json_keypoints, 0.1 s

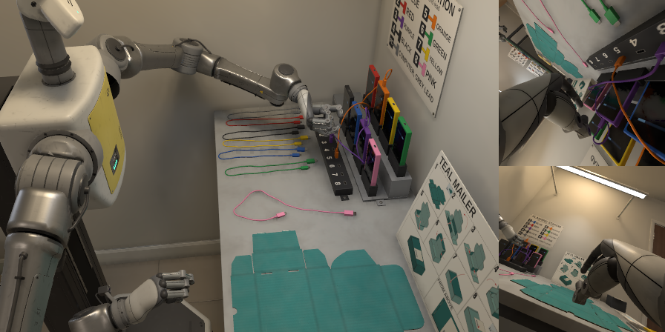R 277 -237 96, 84 31 -44, 47 -2 88, 9, tips 17 33 122, 18 68 124, 7 47 81, -11 44 71. L 734 245 181, 92 -40 0, 35 81 47, 9, tips 17 -33 122, 18 -68 124, 7 -47 80, -11 -43 71. Base. Camera 399 -912 1025, 3 76 -65, 100 -8 -4
{"right": {"points": [176.2, -273.8, 148.9, 270.4, -236.5, 83.1, 284.0, -237.0, 108.6], "thumb": [16.7, 32.6, 122.0], "index": [18.0, 68.4, 123.8], "middle": [7.2, 47.0, 80.6], "ring": [-10.7, 43.8, 71.5]}, "left": {"points": [624.3, 292.4, 181.6, 739.5, 256.4, 188.2, 729.5, 233.2, 174.6], "thumb": [16.8, -32.9, 122.1], "index": [18.0, -68.4, 123.8], "middle": [7.2, -47.1, 80.4], "ring": [-11.1, -43.3, 71.0]}, "base": [0.0, 0.0, 0.000]}

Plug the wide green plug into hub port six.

{"right": {"points": [175.8, -274.1, 148.9, 270.0, -236.8, 83.0, 283.6, -237.3, 108.5], "thumb": [16.9, 32.7, 122.0], "index": [17.9, 68.3, 123.8], "middle": [7.1, 47.1, 80.7], "ring": [-10.8, 44.0, 71.2]}, "left": {"points": [616.1, 313.3, 176.1, 723.8, 258.7, 177.8, 711.5, 241.1, 159.1], "thumb": [16.4, -32.3, 122.4], "index": [17.8, -68.8, 123.9], "middle": [7.1, -47.2, 80.6], "ring": [-11.1, -43.5, 71.0]}}
